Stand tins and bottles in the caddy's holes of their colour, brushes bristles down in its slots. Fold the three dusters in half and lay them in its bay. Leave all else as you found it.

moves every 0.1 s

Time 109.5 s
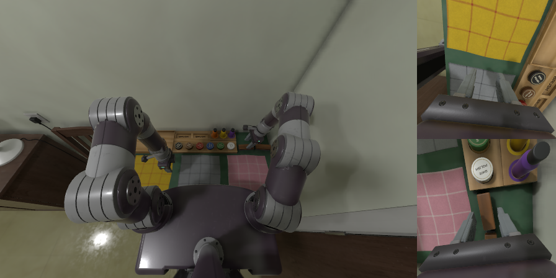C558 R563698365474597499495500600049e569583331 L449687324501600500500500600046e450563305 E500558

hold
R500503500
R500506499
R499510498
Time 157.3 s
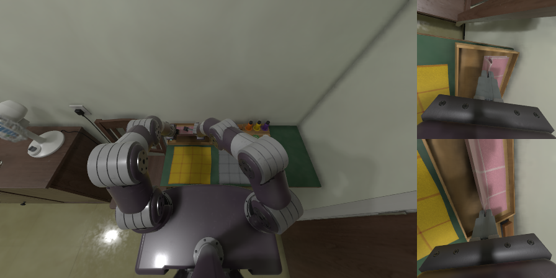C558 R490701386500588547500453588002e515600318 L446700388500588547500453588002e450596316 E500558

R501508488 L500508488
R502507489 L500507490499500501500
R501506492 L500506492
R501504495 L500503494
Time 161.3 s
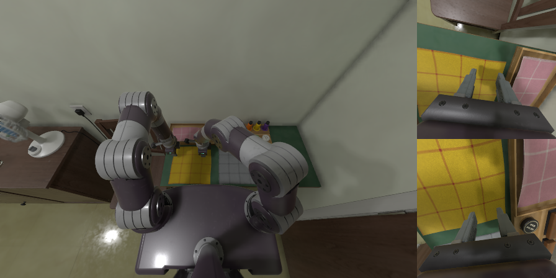C558 R494702350500599512500488599045e517588310 L450701353500599512500488599046e451577326 E500558

R505512466487500501500 L506511466487500500500
R505515470490500500500 L506514470491500501500
R505516475495500500500 L505515476495500501500
R504513482 L504513483
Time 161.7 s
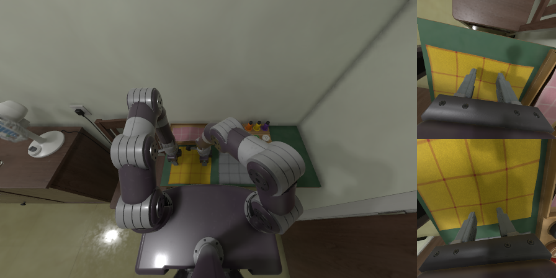C558 R496708339500600501500499600045e516590311 L452706342499600500500500600046e452580335 E500558

R502508489499500500500 L502508490
R501503495 L501503495
R501501498 Le500502491
Le500501491
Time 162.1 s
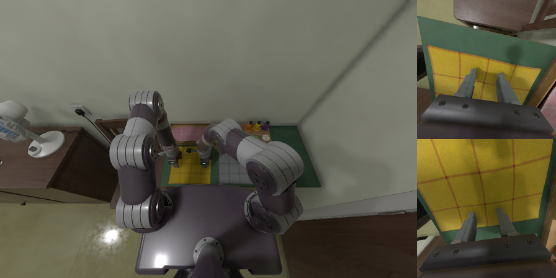C558 R496710337500600500500500600045e515591310 L452709340499600500500500600046e453582334 E500558

Le500501493
Le500501495
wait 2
R501500499 L500500498
R501501499 L500502498
R501503498500499501500 L500503498
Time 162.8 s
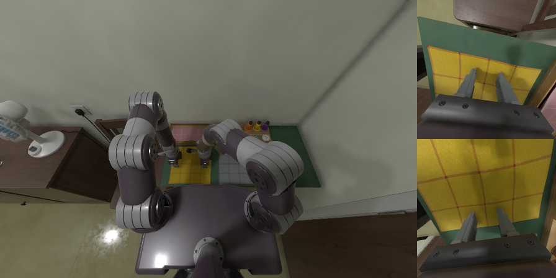C558 R496711337500600500500500600045e515592311 L452709339499600500500500600046e452583334 E500558

R501504498 L500504498501501499500
R502504499 L500505499
R501503499500500500500 L500504499
R501503499 L500503499
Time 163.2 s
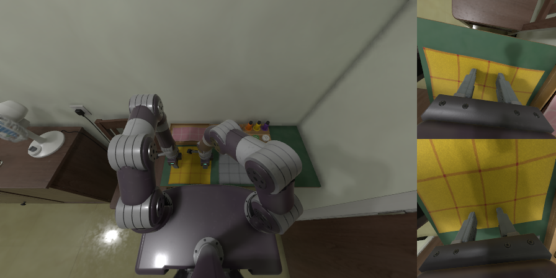C558 R497712336500600500499500600045e515593311 L452711339500600501501499600046e452585334 E500558

R501503499 L501502499
L501502499
R501502499
L501502499
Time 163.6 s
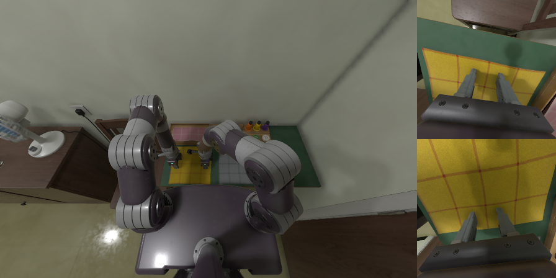C558 R496713337500600500499500600045e515594312 L452712340500600501501499600045e452586334 E500558

hold
hold
R501503499500500500493 L501502499500500500493
hold
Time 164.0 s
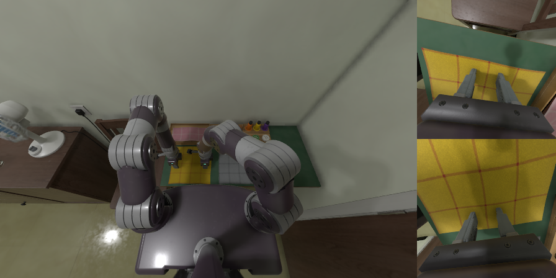C558 R497713337500600500499500600043e515594312 L452712340500600501501499600045e452586334 E500558

hold
hold
R500503499500500500494 L501502499500500500495
hold
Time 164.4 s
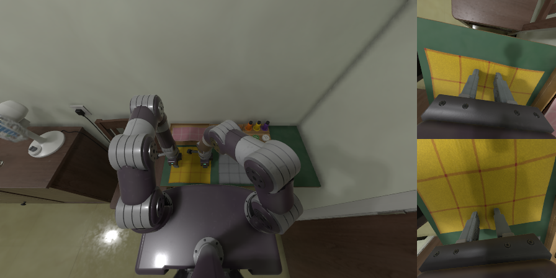C558 R496713337500600500499500600034e515594312 L452712340500600501501499600035e452586334 E500558

hold
R501503499500500501500
hold
hold
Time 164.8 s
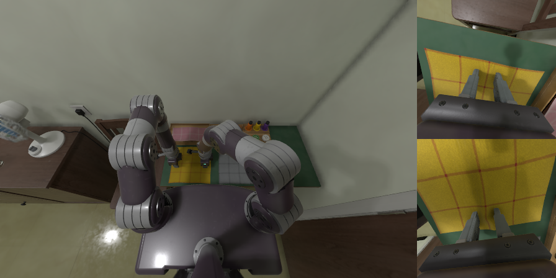C558 R496713337500600500499500600034e515594312 L452712340500600501501499600035e452586334 E500558

R501500500 L501499500
hold
hold
R500500499
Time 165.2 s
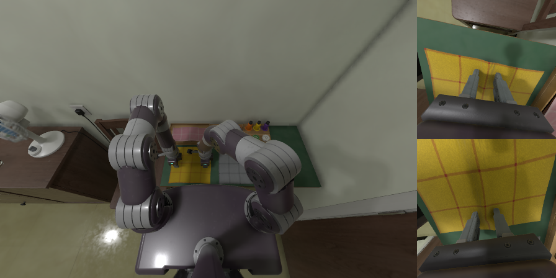C558 R497713336500600500499500600033e515593311 L452712339500600501501499600034e452586334 E500558

L500500499
R501500499500500500494 L500500499500500500493
hold
R500501499 L500501499
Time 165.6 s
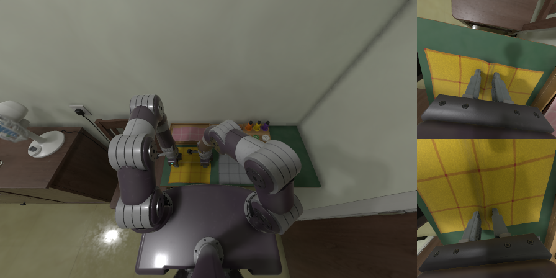C558 R497713336500600500499500600028e515594311 L452712339500600501501499600027e452586334 E500558

R500501499500500500495 L501501499500500500496
R500502499
L500502499
hold
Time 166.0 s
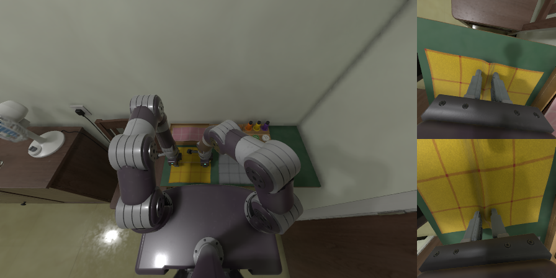C558 R496713337500600500499500600023e515594312 L452712340500600501501499600024e452586334 E500558

R500502499500500500495 L500502499500500500494
hold
R501502499500500501494 L500502499500500500494
hold
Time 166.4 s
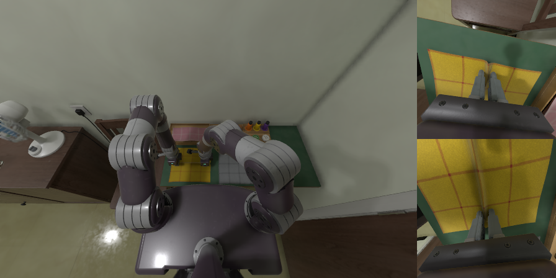C558 R496713337500600500499500600014e515594312 L452712340500600501501499600013e452586334 E500558

R500502499500500500500
R501502499500500500495 L500502499500500500495
hold
R501502499500500500497 L501502499500500500497
